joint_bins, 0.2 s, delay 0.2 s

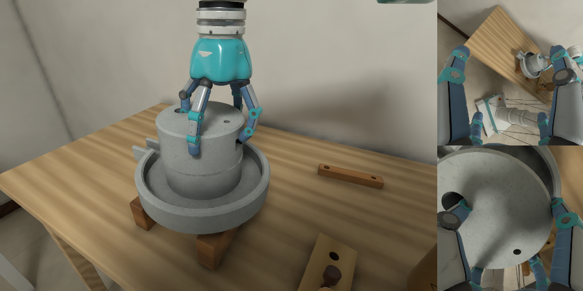R joints 70 38 -63 100 79 -94 -150, 438 -116 187, -1 2 -100, -74 -68 0, 90, tips 0 -64 123, 64 0 124, 0 40 123, -66 0 124. L joints 14 82 24 85 -56 91 -43, 413 494 454, 44 -69 -58, 36 -45 82, 126, tips 0 73 123, 73 0 123, 0 -73 123, -73 0 123. Torso joints 520. Base. Head -18 32. Camera 162 -27 336, 81 -26 -53, -30 -95 0

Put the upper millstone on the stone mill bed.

129 126 126 126 128 127 128 151 128 121 129 137 128 130 128 135 132 119 128 129 128 128 128 128 128 128 128 255 128 128 128 128 128 128 128 128 128 128 128 128 128 128 128 128 128 128
